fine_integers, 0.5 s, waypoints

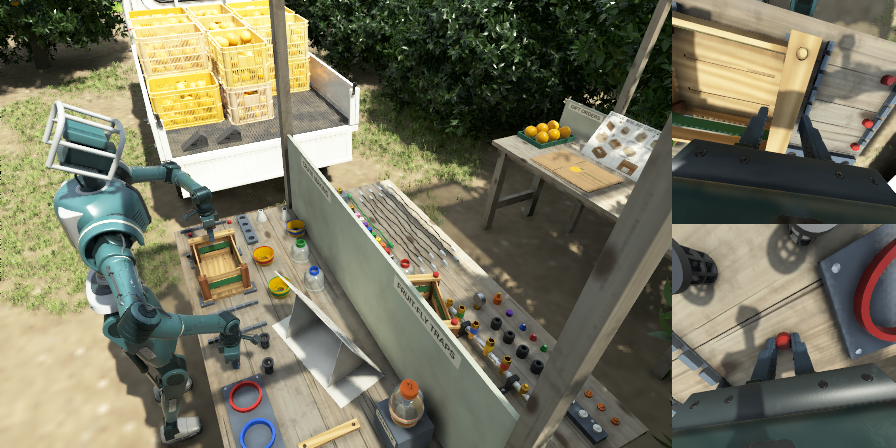R 308 -462 15, -1 0 -100, -28 -96 0, 21. L 365 111 140, -1 0 -100, 2 100 0, 44. Base. Camera 243 -1412 1297, 34 72 -61, 90 -43 0
30772,-46189,1539,-31105,4365,154,2069,36543,11125,14005,-341,-31336,-65,4381,0,0,0

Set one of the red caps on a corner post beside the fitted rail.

30842,-43783,4284,-31105,4381,150,0,36521,11119,17211,-340,-31326,-68,3781,1,0,0
